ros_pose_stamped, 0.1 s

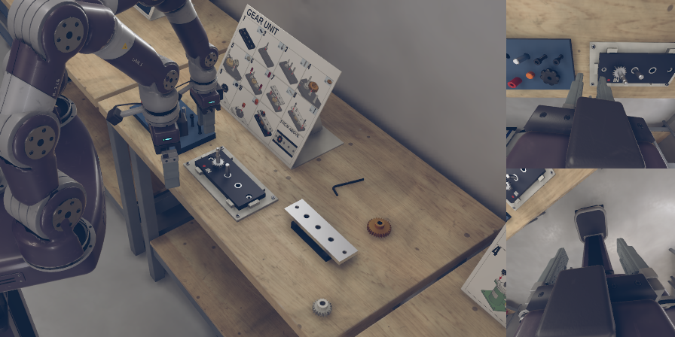R 286 -26 337, 0 0 -100, 0 -100 0, 94. L 443 349 110, 0 -1 -100, 17 -99 1, 29. Base. Camera 177 -1029 1256, 20 70 -68, 96 -27 0
right_pose: {position: {x: 0.2855, y: -0.0264, z: 0.3368}, orientation: {x: 1.000, y: 0.000, z: -0.001, w: 0.000}}
right_gripper: {position: 0.0940}
left_pose: {position: {x: 0.4429, y: 0.3489, z: 0.1104}, orientation: {x: 0.997, y: 0.083, z: -0.001, w: 0.005}}
left_gripper: {position: 0.0285}
base: {forward: 0.0000, left: 0.0000, turn_left: 0.000}

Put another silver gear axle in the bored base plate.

right_pose: {position: {x: 0.2855, y: -0.0256, z: 0.3368}, orientation: {x: 1.000, y: 0.000, z: -0.001, w: 0.001}}
left_pose: {position: {x: 0.4320, y: 0.4032, z: 0.1061}, orientation: {x: 0.997, y: 0.083, z: -0.001, w: 0.001}}
base: {forward: 0.0000, left: 0.0001, turn_left: 0.000}
